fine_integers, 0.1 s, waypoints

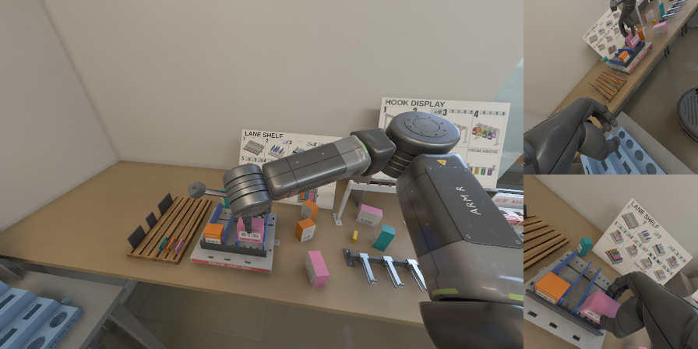R 425 -106 150, -1 1 -100, 90 -44 -1, 30, tips 15 24 124, 24 69 125, 7 70 125, -10 43 56, -22 41 51. L 305 400 207, 0 -1 -100, -70 71 0, 16, tips 14 -31 124, 24 -62 125, 6 -62 125, -10 -40 66, -22 -39 60. Base. Head -18 31. Camera 107 -26 529, 79 -27 -56, -31 -95 2
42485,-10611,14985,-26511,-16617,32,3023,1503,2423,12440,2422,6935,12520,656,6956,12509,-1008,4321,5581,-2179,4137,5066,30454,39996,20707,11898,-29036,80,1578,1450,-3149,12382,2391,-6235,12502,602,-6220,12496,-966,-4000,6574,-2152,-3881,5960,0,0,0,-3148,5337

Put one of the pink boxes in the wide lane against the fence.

42468,-10609,14128,-26572,-16780,-6,1563,1587,3629,12085,2348,6331,12395,597,6320,12273,-1021,4347,5560,-2114,4056,5119,30434,39977,20722,11902,-29049,65,1611,1454,-3155,12382,2394,-6237,12500,604,-6207,12463,-974,-3997,6504,-2135,-3883,5968,-5,-43,5,-3148,5337
